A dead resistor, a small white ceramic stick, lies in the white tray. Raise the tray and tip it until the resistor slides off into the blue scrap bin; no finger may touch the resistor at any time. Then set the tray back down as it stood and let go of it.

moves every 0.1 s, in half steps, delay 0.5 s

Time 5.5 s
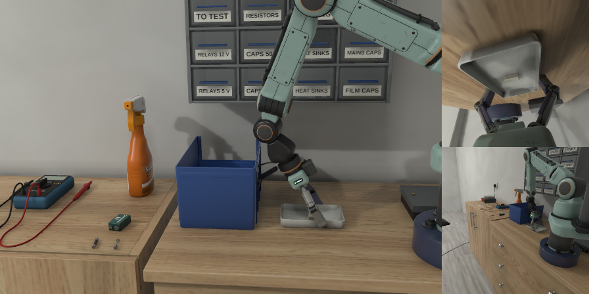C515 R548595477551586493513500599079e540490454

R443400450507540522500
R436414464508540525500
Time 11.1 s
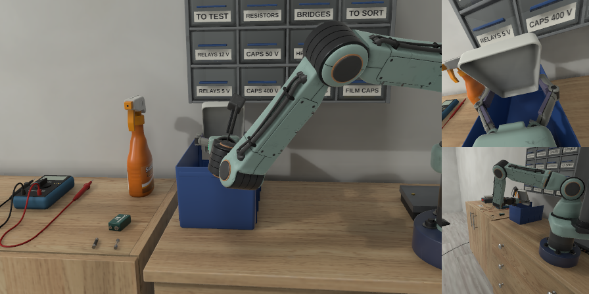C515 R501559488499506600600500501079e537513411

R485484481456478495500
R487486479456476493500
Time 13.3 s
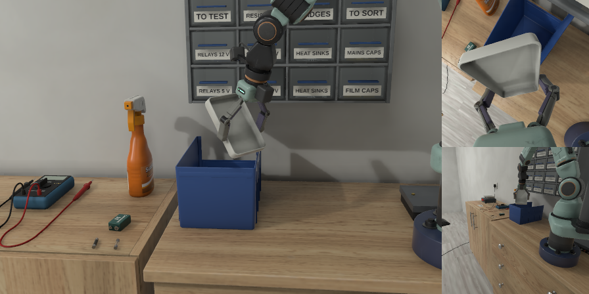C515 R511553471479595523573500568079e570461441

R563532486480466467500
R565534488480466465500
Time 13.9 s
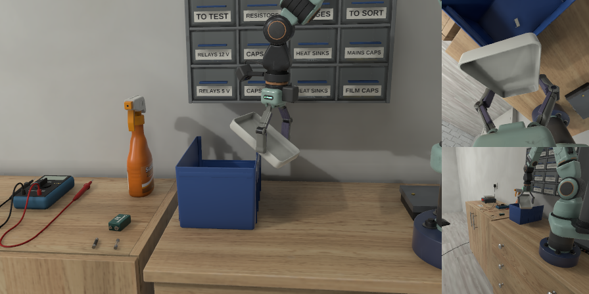C515 R527559467503600498551500586079e568462444

R556574530488470463500
R551590541490472463500
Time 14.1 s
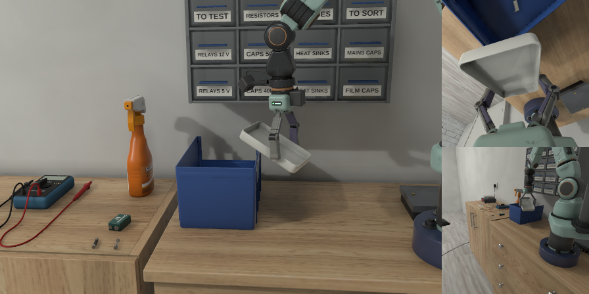C515 R531561466511599495544500590079e566464445

R539602549494476468500
R529606548496480474500
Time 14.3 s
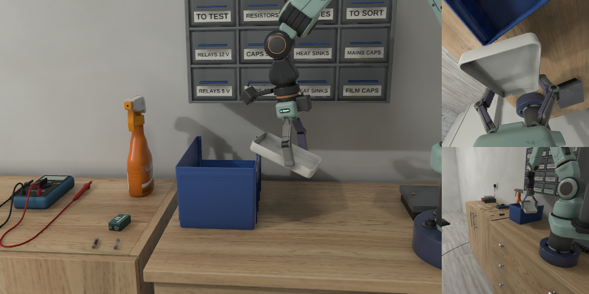C515 R536565466521597492536500593079e562466446

R518594537
R510578525499492490500
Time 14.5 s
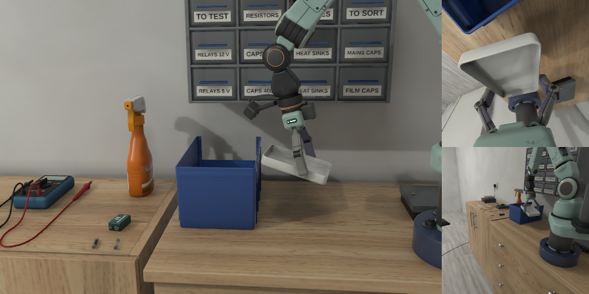C515 R541570467532594491528500596079e556470447

R503560514
R501546508
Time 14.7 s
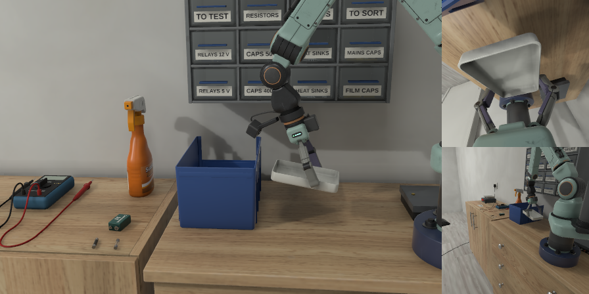C515 R545577470542590491520500598079e548478448

R500528502
R500514500
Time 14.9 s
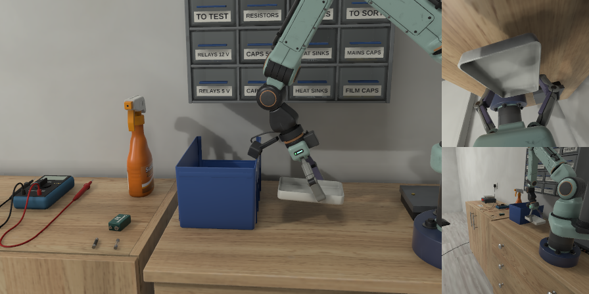C515 R547585474549587492515500599079e542486451

R500506500
hold
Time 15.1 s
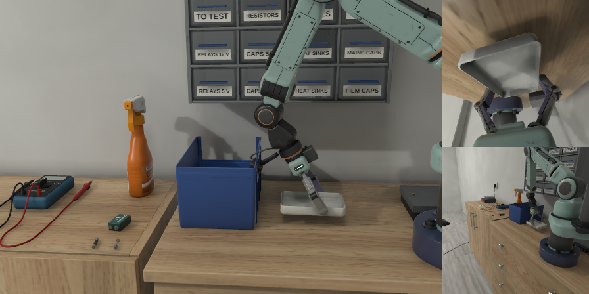C515 R548593476551586493513500599079e539491452

hold
R500502500502500500513
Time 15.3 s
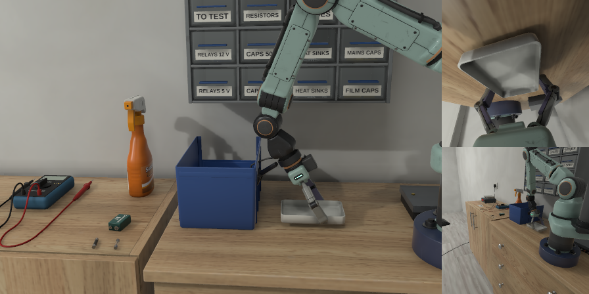C515 R548595477552585493513500599079e538493453

hold
hold
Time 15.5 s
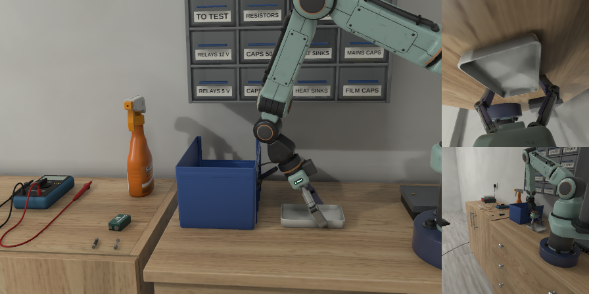C515 R548596477552585493513500599079e538493453

R500500500500500500500
R500496500
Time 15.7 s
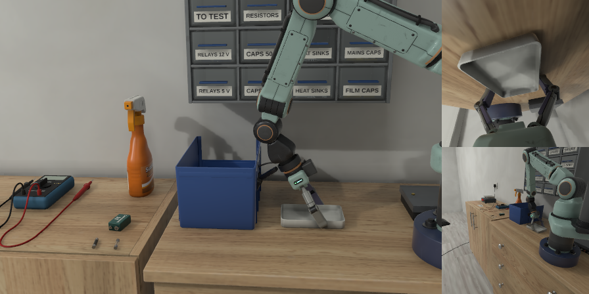C515 R548596477552585493513500599079e538493453

R500482500
R500462498
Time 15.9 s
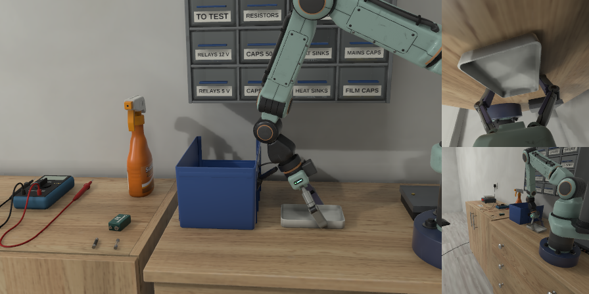C515 R548596477551586493513500599085e538494453

R499438492
R497418484
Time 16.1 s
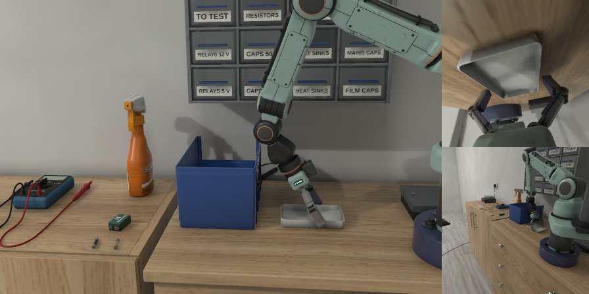C515 R548596477551586494513500599092e538494453

R498410474
R496412468
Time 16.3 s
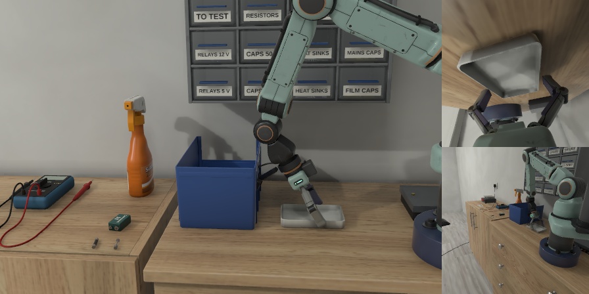C515 R548596477551586493513500599092e538493453

R496428466
R496446470
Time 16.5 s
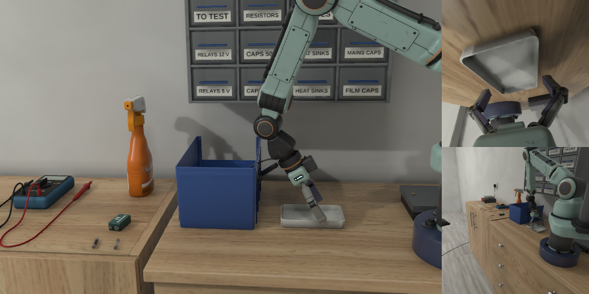C515 R547592476551586493513500599092e540490452

R499466478
hold
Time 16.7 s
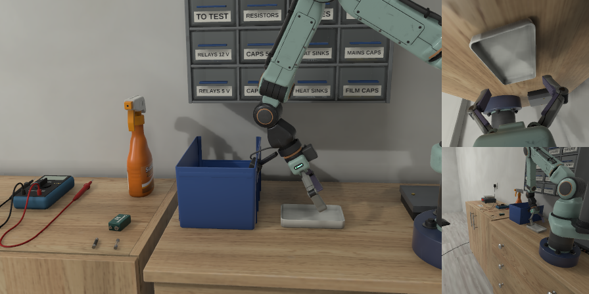C515 R547583474551586493513500599092e543484450

hold
hold
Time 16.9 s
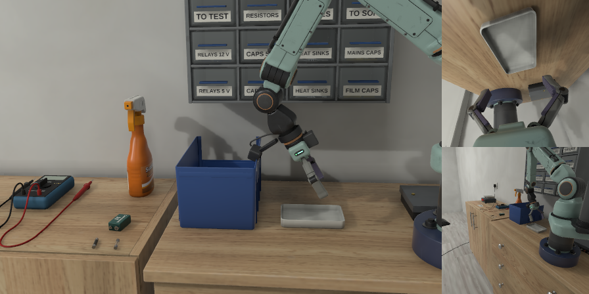C515 R547578472551586494513500599092e547479447

hold
hold
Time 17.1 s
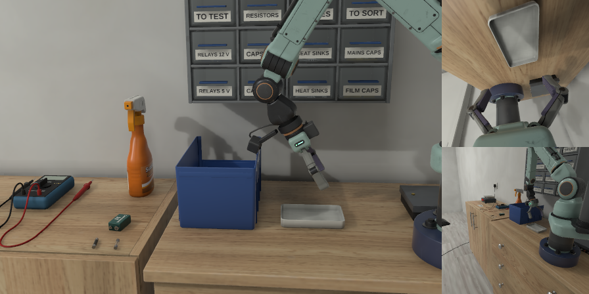C515 R547575470551586493513500599092e549476446

hold
hold
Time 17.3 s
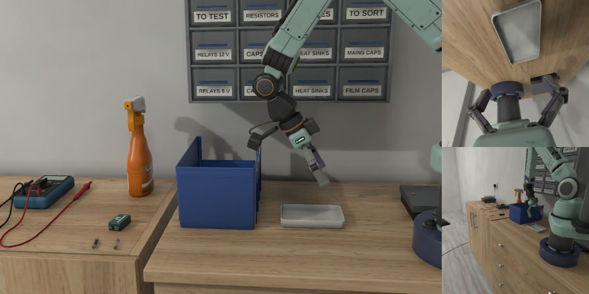C515 R547574469551586493513500599092e550476445

hold
hold
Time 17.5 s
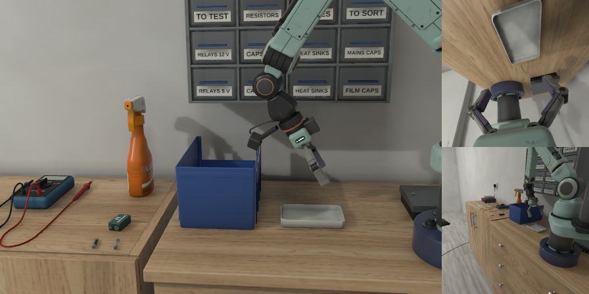C515 R547574469551586493513500599092e550476445

hold
hold
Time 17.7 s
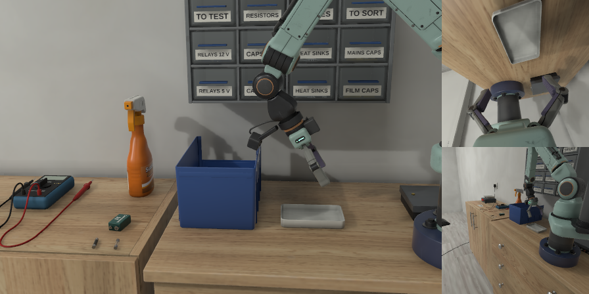C515 R547574469551586493513500599092e550476445

hold
hold
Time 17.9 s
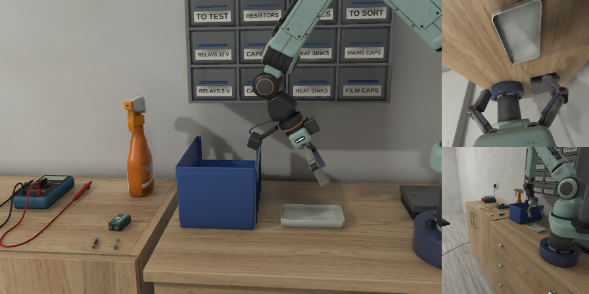C515 R547574469551586493513500599092e550476445

hold
hold
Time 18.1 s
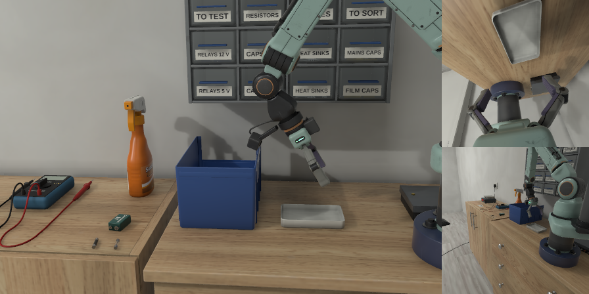C515 R547574469551586493513500599092e550476445

done
